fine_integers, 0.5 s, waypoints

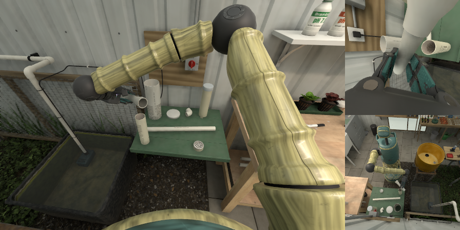R 743 122 1108, 67 -39 -63, -49 40 -77, 31. Base. Head -9 41. Camera 133 -12 1496, 74 -11 -66, -15 -99 0
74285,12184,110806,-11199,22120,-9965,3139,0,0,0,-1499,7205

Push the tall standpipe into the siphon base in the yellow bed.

74292,12194,110780,-11212,22112,-9959,2157,6429,559,1814,-1484,7208
